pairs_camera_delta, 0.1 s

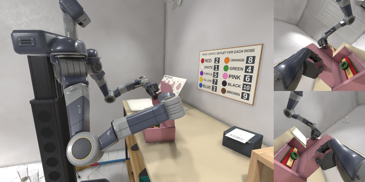R 143 89 695, 25 57 78, -14 -78 61, 1, tips 13 36 122, 25 51 125, 6 53 124, -11 43 56, -22 42 51. L 117 45 908, 39 82 -42, -3 46 89, 1, tips 13 -37 123, 24 -52 125, 6 -52 124, -10 -43 56, -22 -42 51. Base. Camera 414, -2 -98 -21

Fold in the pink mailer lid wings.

R: position x=-16 y=+13 z=+9 rotation rx=+1.6 ry=-1.4 rz=-5.7 grip=-1 thumb thumb_x=+7 thumb_y=+24 thumb_z=-9 index index_x=-7 index_y=-17 index_z=-8 middle middle_x=-1 middle_y=-8 middle_z=-4 ring ring_x=+0 ring_y=+0 ring_z=+0 little little_x=+0 little_y=+0 little_z=+0 | L: position x=-13 y=+16 z=-3 rotation rx=-0.8 ry=+4.0 rz=-4.4 grip=-1 thumb thumb_x=+7 thumb_y=-23 thumb_z=-9 index index_x=-5 index_y=+19 index_z=-10 middle middle_x=-1 middle_y=+7 middle_z=-4 ring ring_x=+0 ring_y=+0 ring_z=+0 little little_x=+1 little_y=+0 little_z=+0 | base forward=+0 left=+0 turn_left=+0.0
